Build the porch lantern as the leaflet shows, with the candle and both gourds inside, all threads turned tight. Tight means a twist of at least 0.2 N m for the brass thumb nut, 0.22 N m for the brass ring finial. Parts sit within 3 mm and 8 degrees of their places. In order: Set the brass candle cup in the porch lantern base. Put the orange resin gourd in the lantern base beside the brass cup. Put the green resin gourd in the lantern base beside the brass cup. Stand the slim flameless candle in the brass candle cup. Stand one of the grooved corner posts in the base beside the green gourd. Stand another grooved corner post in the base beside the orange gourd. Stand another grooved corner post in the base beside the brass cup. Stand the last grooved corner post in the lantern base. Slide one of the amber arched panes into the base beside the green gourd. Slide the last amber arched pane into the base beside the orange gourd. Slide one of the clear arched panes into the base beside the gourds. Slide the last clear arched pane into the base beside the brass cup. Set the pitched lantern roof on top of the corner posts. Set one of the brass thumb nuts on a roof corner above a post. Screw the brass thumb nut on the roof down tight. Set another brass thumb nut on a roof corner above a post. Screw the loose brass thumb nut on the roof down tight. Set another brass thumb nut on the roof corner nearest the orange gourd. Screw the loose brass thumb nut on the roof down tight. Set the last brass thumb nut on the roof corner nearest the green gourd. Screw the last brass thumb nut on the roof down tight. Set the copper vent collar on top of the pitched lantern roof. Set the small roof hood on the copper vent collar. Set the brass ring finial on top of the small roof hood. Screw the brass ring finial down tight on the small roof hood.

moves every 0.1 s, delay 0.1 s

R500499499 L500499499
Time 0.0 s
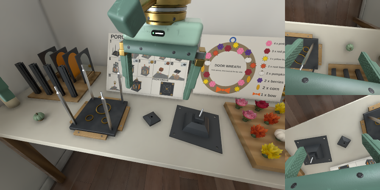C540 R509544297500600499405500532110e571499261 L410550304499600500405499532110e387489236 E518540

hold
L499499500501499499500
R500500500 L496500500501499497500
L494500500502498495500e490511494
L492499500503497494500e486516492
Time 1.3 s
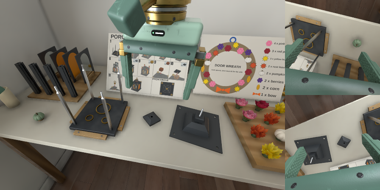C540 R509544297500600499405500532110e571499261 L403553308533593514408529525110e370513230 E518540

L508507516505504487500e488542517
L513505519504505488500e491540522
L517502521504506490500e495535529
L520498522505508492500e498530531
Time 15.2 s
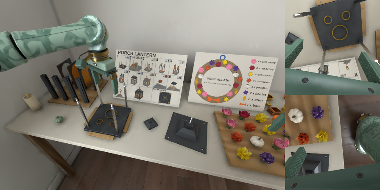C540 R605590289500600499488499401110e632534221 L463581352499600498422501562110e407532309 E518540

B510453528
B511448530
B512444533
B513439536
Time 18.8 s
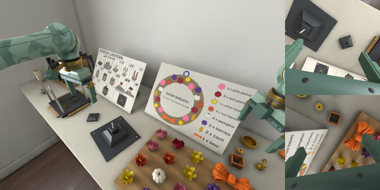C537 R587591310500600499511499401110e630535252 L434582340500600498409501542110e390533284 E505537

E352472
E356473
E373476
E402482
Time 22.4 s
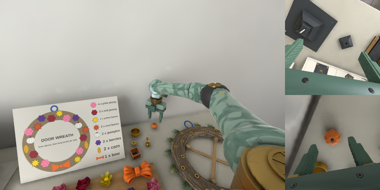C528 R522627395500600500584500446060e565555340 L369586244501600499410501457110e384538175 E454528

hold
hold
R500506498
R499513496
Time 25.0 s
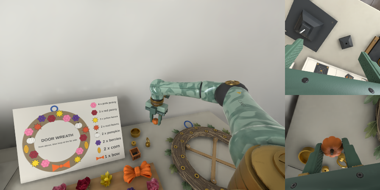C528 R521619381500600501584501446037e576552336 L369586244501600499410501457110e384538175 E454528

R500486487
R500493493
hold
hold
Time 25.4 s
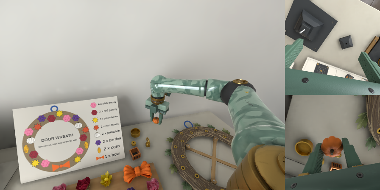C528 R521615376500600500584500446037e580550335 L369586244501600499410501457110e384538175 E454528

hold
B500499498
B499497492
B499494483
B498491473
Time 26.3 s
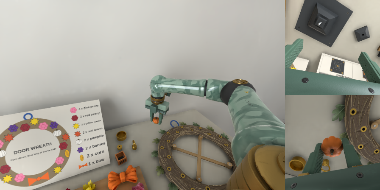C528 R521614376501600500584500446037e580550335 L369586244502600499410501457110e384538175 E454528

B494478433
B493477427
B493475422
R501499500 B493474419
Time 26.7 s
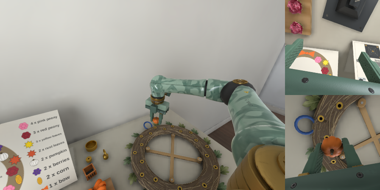C528 R521615376500600500584500446037e580550335 L369586244502600499410501457110e384538175 E454528

B492473417
B492472415
B492472415
B492473417
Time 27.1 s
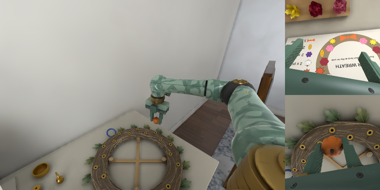C528 R521614376500600500584500446037e580550335 L369586244502600499410501457110e384538175 E454528

B492473419
B493474421
B494476427
B494476431
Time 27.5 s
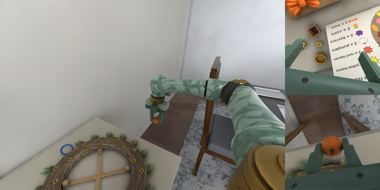C528 R521614376500600500584500446037e584550333 L369586244502600498410501457110e384538179 E454528

B495478439
B496481445
B497484453
B497488462
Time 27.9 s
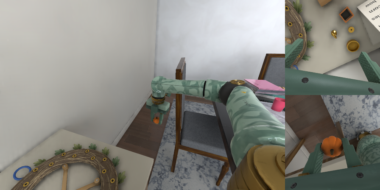C527 R522615380500600500584500446037e579551339 L371587249501600498410500457110e385538183 E454528

B497492472
B498495481
B499497490
hold
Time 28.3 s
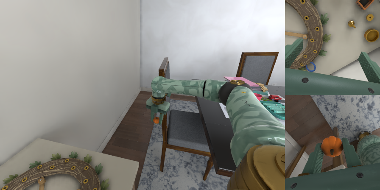C527 R522615381500600500584500446037e580552341 L371587249501600499410501457110e386538186 E454528

hold
hold
hold
hold
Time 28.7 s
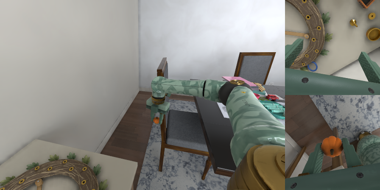C527 R522615381500600500584500446037e580552341 L371587249501600499410501457110e386538185 E454528

hold
L500501502 E503500
R500503503 L500501502 E518500
E544500
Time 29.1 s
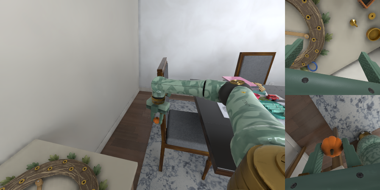C527 R523615381500600500584500446037e580552341 L371587250501600499410501457110e386538185 E454528

E576499
E607499
E633499
E652499
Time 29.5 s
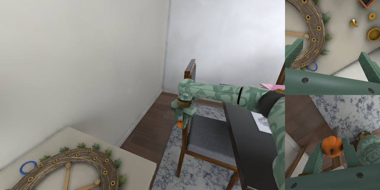C527 R562615371500600500568500426037e607552317 L382587282501600499402501481110e380538215 E469528

E661499
E660499
E650499
E631499
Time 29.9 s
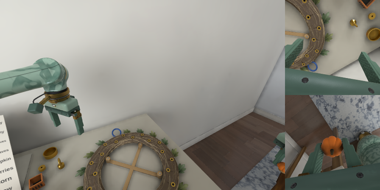C527 R632615315500600500517500401037e641552245 L433587337500600498407501537110e395538282 E501527

E605500
E572500
hold
hold
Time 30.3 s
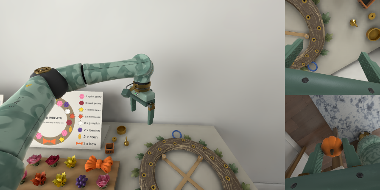C527 R661615234500600500464500407037e633551170 L502587356499600498440501580110e441538329 E533527

hold
hold
hold
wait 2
L499506505
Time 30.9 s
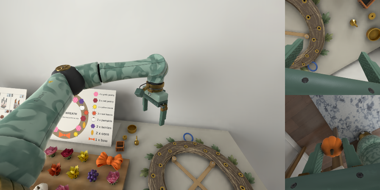C528 R661615219500600500455500411037e627551158 L514587356499600499447501585110e452538334 E538527

L495512510500500500494
L489521518500499500500
L485529525501499500494
L481536531501499500500
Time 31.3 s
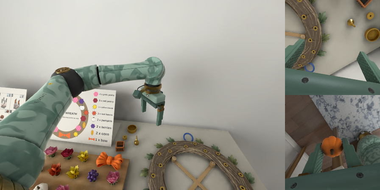C527 R661615219500600500455500411037e627551158 L512591359499600498447501585104e450541334 E538527

L479538534501499500494
L478539534
L477540535501499499494
L477541535
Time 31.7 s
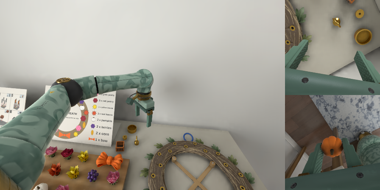C528 R661614219500600500455500411037e627551158 L503606372499600499446500584092e447549335 E538527

L477541535501499500496
L480538532501499500500
L482533528502499500500
L487525522502499500500
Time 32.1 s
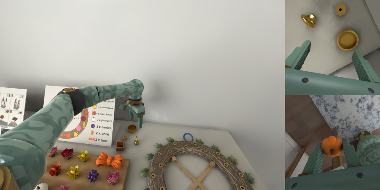C528 R661614219500600500455500411037e627551157 L493622386500600499445501583082e449558334 E538527

L492516515
L498508507
L501503502501500500497
L501501500500500500497
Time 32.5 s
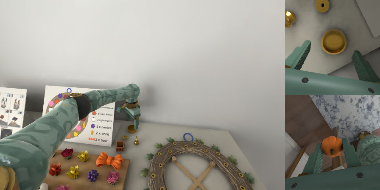C528 R661614219500600500455500411037e627551157 L489629393500600500444500583082e452562334 E538527

L501501500
hold
hold
hold
hold
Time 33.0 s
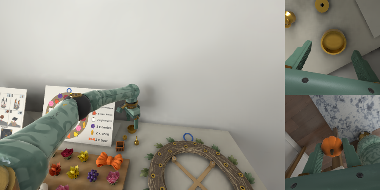C528 R661615219500600500455500411037e627551158 L488629393500600500444500583079e452562334 E538527

hold
hold
L503502501
L504503501
L504503500
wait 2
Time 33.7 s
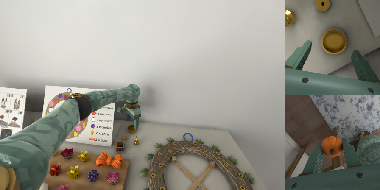C528 R661615219500600500455500411037e627551158 L489630393500600500444500583079e453562334 E538527

L500506501
L499511501
L499518501
L499522501501500499500
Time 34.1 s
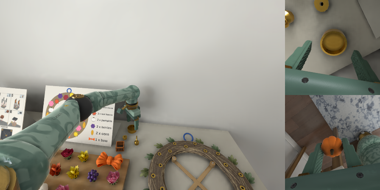C527 R661615219500600500455500411037e627551158 L489632393500600500444500583079e453563334 E538527

L500521501
L500514501
L502508500
hold
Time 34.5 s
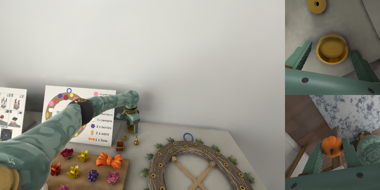C528 R661614219500600500455500411037e627551158 L488639394501600500444500583079e454567334 E538527

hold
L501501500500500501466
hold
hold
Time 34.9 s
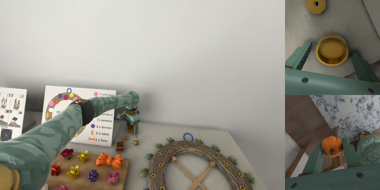C528 R661614219500600500455500411037e627551158 L488640394500600501444500583064e455567334 E538527

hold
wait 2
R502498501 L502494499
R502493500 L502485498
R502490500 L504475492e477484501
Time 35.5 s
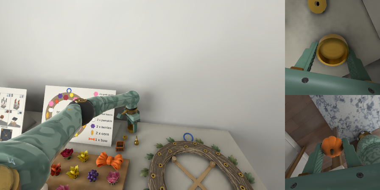C528 R661613219500600500455500411037e627551157 L488638393500600501444499583057e454567333 E538527

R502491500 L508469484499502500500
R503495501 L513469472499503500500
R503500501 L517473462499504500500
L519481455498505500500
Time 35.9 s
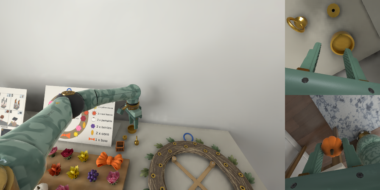C528 R661609219500600500455500411037e627550157 L491625385500600502446499584045e446559334 E538527

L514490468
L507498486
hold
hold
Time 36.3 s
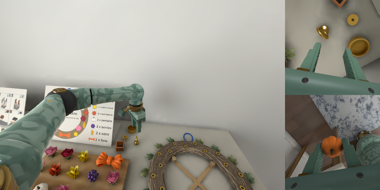C528 R661609219500600500455500411037e627550157 L496621375500600500449500586045e441557333 E538527

L501501501500500500500
L500502505
R503503500 L497504511500499500506
L494508520500498501500
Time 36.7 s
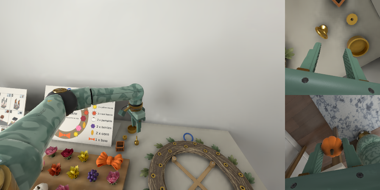C527 R661609219500600500455500411037e627550157 L495621375501600500450500586045e441557333 E538527

L492511527500497501517
L491513530500497500500
R502502501 L491513530500497500512
R502502501 L492511524
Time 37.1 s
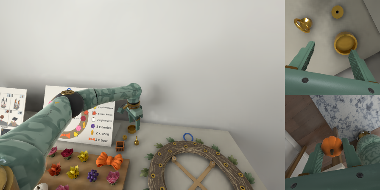C528 R661610218500600500455500411037e627550157 L491626387500600500446501584079e446559334 E538527

L495509516501498501500
L499505508
hold
hold
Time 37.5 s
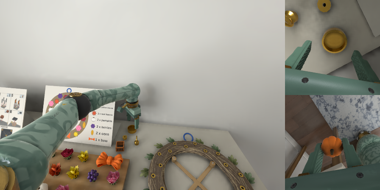C528 R661609218500600500455500411037e627550157 L489628392500600500444500583080e452561334 E538527

hold
L500507501
L499513502
L499521502
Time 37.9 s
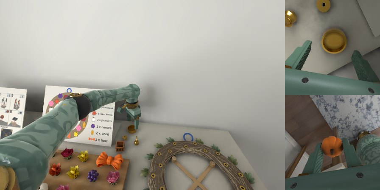C527 R661609219500600500455500411037e627550157 L489630393500600500444500583080e452562334 E538527

L499525501500500499500
L500523500
L501517500
L501510500
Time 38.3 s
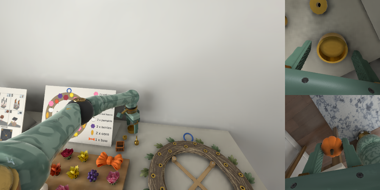C528 R661609218500600500455500411037e627550157 L488637393501600500444500583080e453566334 E538527

hold
hold
L502501500500500500465
hold
hold
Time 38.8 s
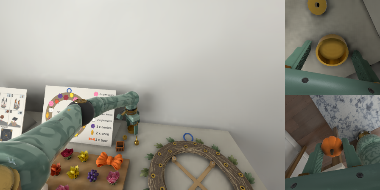C528 R661609219500600500455500411037e627550157 L488640393501600500444500583080e454567334 E538527

L501501500
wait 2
L502494500
L502486498
L505475492500501501500
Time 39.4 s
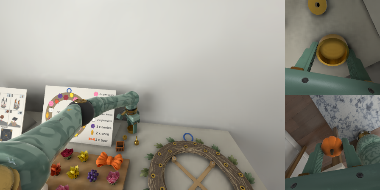C528 R661609218500600500455500411037e627550157 L488639393501600500444500583056e454567334 E538527

L508468484499502501500
L513468472499503500500e468481498
L517473462499504500500e467482496
L519480454499505500500
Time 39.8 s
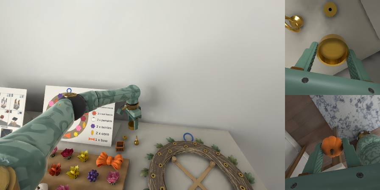C528 R661609218500600500455500411037e627550157 L491627387500600501446499584056e446560334 E538527

L521486450498505500500
L523490448498505501500
L523491447498506501500
L523492448499506500500
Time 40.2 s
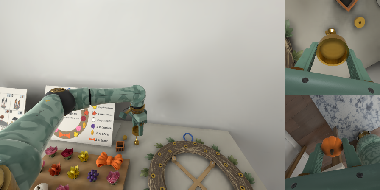C528 R661610219500600500455500411037e627550157 L499620367500600501452499588056e440556333 E538527

L523492447499506500500
L523492447498505500500
L524492447498505501500
L523493448499506501500
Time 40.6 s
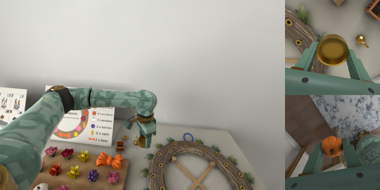C528 R661610219500600500455500411037e627550157 L507616345500600501459499591056e441554333 E538527

L524492447499506500500
L523492447499506500500
L523492447499506501500
L523492448499506501500
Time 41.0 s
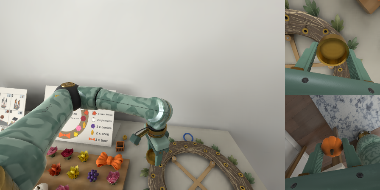C528 R661610219500600500455500411037e627550157 L516612324500600501467499594056e450552335 E538527

L523492448499505500500
L522492448499505500500
L522492448499506500500
L521493452499506500500
